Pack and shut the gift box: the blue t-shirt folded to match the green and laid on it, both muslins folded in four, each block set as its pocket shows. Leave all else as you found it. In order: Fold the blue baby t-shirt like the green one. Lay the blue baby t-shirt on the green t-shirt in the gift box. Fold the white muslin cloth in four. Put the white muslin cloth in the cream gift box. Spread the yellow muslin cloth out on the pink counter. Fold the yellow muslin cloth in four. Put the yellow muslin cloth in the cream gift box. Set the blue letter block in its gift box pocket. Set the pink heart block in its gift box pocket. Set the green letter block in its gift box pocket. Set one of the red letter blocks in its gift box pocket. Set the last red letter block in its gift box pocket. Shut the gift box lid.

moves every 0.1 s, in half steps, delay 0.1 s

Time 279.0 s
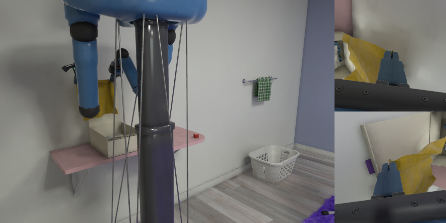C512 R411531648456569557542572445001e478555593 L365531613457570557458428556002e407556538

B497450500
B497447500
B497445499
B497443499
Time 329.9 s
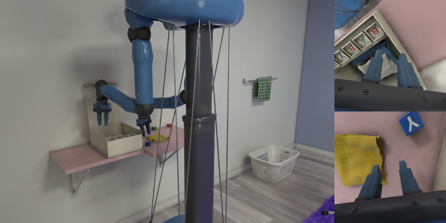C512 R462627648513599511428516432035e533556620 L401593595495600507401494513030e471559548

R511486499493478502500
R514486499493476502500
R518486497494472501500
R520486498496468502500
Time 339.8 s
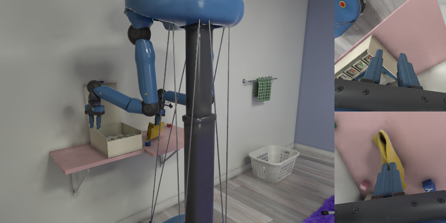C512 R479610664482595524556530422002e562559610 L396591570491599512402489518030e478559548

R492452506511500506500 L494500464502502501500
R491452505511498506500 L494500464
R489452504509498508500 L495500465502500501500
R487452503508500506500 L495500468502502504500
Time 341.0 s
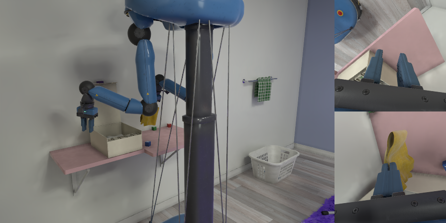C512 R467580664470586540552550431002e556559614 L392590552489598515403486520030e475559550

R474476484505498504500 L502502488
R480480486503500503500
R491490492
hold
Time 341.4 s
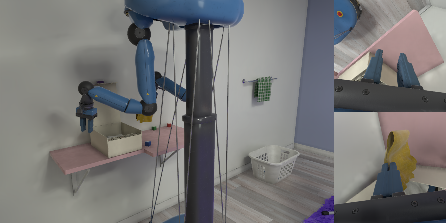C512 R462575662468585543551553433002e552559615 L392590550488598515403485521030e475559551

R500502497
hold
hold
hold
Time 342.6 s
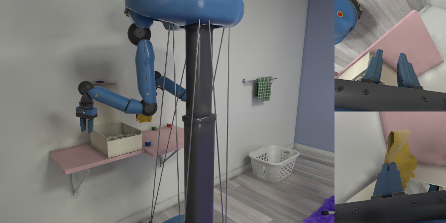C512 R461575662468584543551554433002e552559615 L392590550488598515403485521030e475559551

hold
hold
R488498490
R471496482502500501500
R461494476503500503500
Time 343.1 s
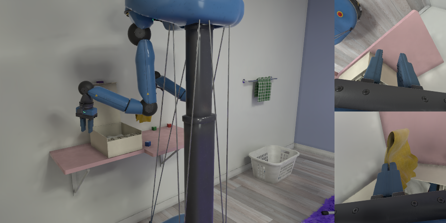C512 R458574660467584543551554433002e549559616 L392590550488598515403485521030e475559551

R456492472 L500502497
R450490469503500503500
R446490468505500504500
R446492468
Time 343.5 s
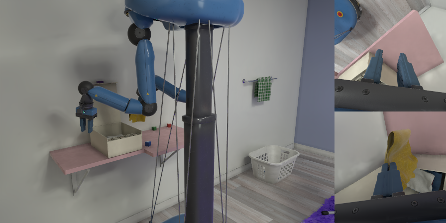C512 R447572654466582546550557435002e541558616 L392590550488598515403485521030e475559551

R446494468503498503500
R447494470503498503500
R450496472503500503500
R451500475503500503500
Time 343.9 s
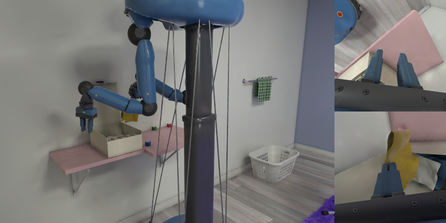C512 R435571648465581547549559436002e531556615 L392590550488598515403485521030e475559551

R451502478503500503500
R449502477502500504500
R449504477
R448506478503498503500
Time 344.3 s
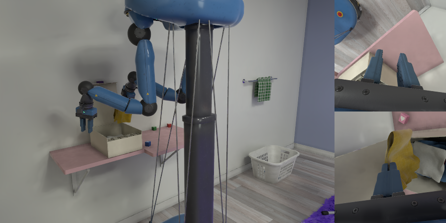C512 R423571644463579549548561437002e521553614 L392590550488598515403485521030e475559551

R450506479
R454506483503500503500
R460508486
R465508489
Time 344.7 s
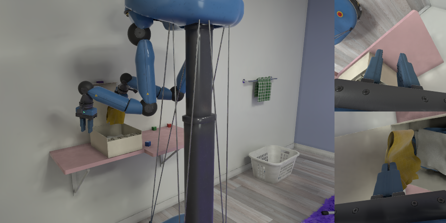C512 R413573640463578550548563438002e513550612 L392590550488598515403485521030e475559551

R471508494502500501500
R478510498502500504500
R483514502
R486518504503498503500
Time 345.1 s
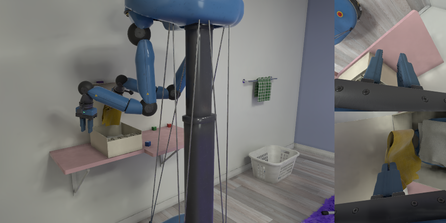C512 R407575640461577551547564439002e509547612 L392590550488598515403485521030e475559551

R486520504
R487522503502500501500
R487522503502500501500
R489520504
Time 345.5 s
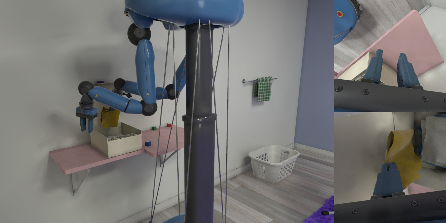C512 R404580642461576552546565440002e508546612 L392590550488598515403485521030e475559551

R492520504502500501500
R493518502
R496514502502500501500
hold
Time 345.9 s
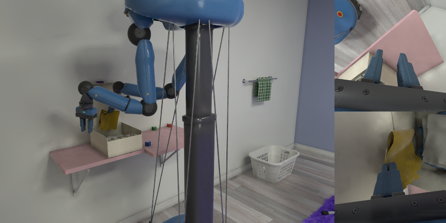C512 R401584643460575553546566440002e506546613 L392590550488598515403485521030e475559551

R501502498
hold
hold
hold
hold
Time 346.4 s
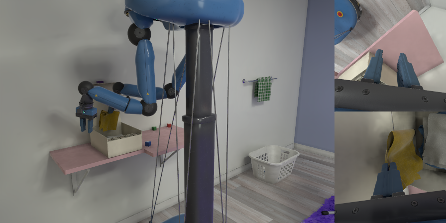C512 R401584643460575553546566440002e506546613 L392590550488598515403485521030e475559551

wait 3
R503500500 B500500501
R506500502 B500500503
R508500506502502501500 B500500505
R511500512502504501500 B500500507
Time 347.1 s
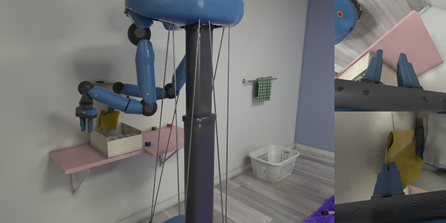C512 R401584643460575553546566441002e506546613 L392590549488598515403485520030e475559550

R513500516500504500500 B500500509
R515502520500506500500 B500500512
R518502522500506500500 B500500514
R519500524500506500500 B500500516
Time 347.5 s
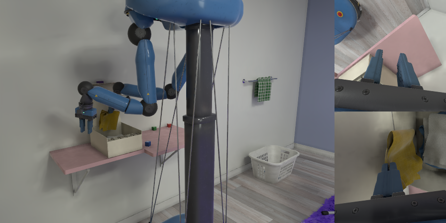C512 R401584643460575553545566440002e506547614 L393590545488598515403485517030e476559549

R521498528500508500500 B499500517
R523500532503508500500 B499500519
R525500533503508500500 B500500520
R526500534500510500500 B500500521
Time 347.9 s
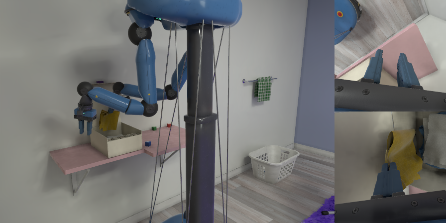C512 R402584643460575553546566441002e506548615 L394590538487598514402485512030e477559546

R526500537500510500500 B500500522
R529502537500508500500 B500500523
R528502538500510500500 B500500523
R526500537502510501500 B500500523
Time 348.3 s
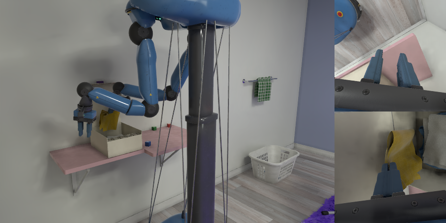C512 R402584643460575553546566440002e506550616 L396590529486598513401485505030e478559543

R528500538502510501500 B500500523
R526500537500510500500 B499500523
R524500537500508500500 B499500522
R525500536501508498500 B500500521
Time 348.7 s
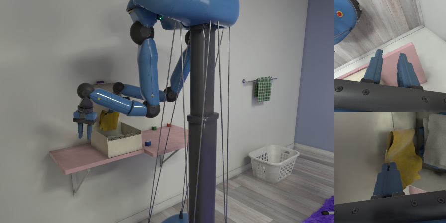C512 R402584643460575553545566440002e505552618 L399590520485598512401485498030e480559539

R525502533501508498500 B500501520
R522500531500508500500 B499501519
R518500528502508501500 B499500517
R518500525502506501500 B500500515
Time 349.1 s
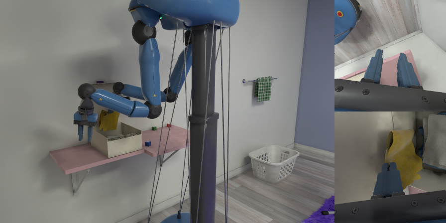C512 R402584643460575553546566440002e505553618 L402590513484598511401485492030e481559537

R517500524500506500500 B500500513
R514500521 B499500511
R510500516500504500500 B499500509
R507500511 B500500507
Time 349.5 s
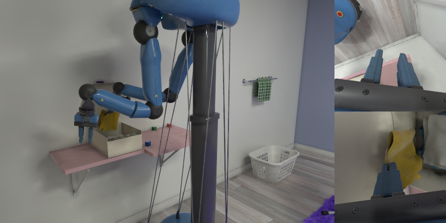C512 R402584643460575553546566441002e504553619 L405590508484598511402485488030e482559535

R505500507500502500500 B500500505
hold
hold
hold
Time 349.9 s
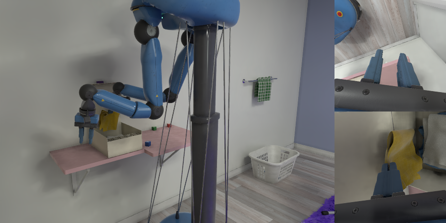C512 R402584643461575553546566440002e504553619 L405590507484598511402485487030e482559535

hold
hold
hold
hold
